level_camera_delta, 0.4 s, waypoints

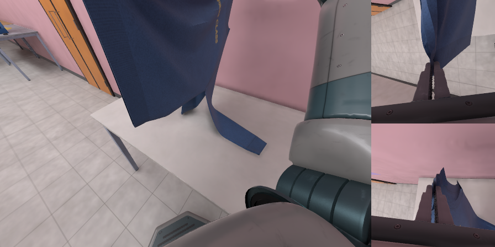R 198 -66 769, -20 76 62, 68 56 -47, 6. L -137 -65 267, -47 83 31, 68 56 -47, 5. Base. Head -24 46. Camera 1304, 0 72 70, 100 0 0

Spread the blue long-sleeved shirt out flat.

R499498501501500500502 L500497500500500501495 B500500500
